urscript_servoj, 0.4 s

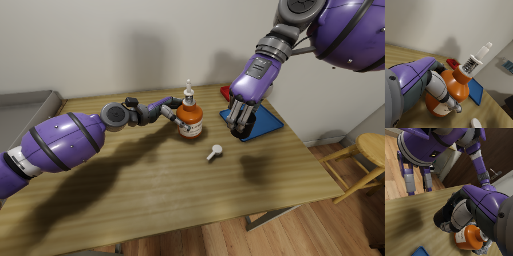R joints 127 65 -86 109 131 -88 -74, 394 -204 158, 0 0 -100, -50 87 0, 43, tips 15 15 124, 24 73 125, 7 74 125, -10 42 56. L joints 93 31 -78 88 115 -23 21, 536 -103 68, -36 -84 -40, -92 40 -1, 79, tips 16 6 125, 22 -87 126, 5 -88 126, -12 -87 122. Torso joints 353. Base. Head -15 48. Camera 183 -20 410, 64 -17 -74, -26 -97 0
servoj([2.2080, 1.1432, -1.4932, 1.9023, 2.2828, -1.5314, -1.2934]) # right
rq_move(141) # right
set_thumb([0.015, 0.015, 0.124]) # right
set_index([0.024, 0.073, 0.125]) # right
set_middle([0.007, 0.074, 0.125]) # right
set_ring([-0.010, 0.042, 0.056]) # right
servoj([1.6232, 0.5401, -1.3635, 1.5406, 2.0148, -0.3991, 0.3730]) # left
rq_move(46) # left
set_thumb([0.016, 0.006, 0.125]) # left
set_index([0.022, -0.087, 0.126]) # left
set_middle([0.005, -0.088, 0.126]) # left
set_ring([-0.012, -0.087, 0.122]) # left
set_torso([0.353])
set_base([0.000, 0.000, 0.0000])
set_head([-0.2608, 0.8408])

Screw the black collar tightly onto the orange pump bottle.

servoj([2.3368, 0.8389, -1.4655, 1.5590, 2.3697, -1.7126, -1.3213]) # right
rq_move(179) # right
set_thumb([0.016, 0.033, 0.122]) # right
set_index([0.023, 0.064, 0.123]) # right
set_middle([0.006, 0.064, 0.123]) # right
set_ring([-0.010, 0.042, 0.057]) # right
servoj([1.6216, 0.5379, -1.3661, 1.5351, 2.0162, -0.4039, 0.3741]) # left
rq_move(85) # left
set_thumb([0.015, -0.020, 0.128]) # left
set_index([0.020, -0.067, 0.125]) # left
set_middle([0.004, -0.078, 0.124]) # left
set_ring([-0.012, -0.083, 0.122]) # left
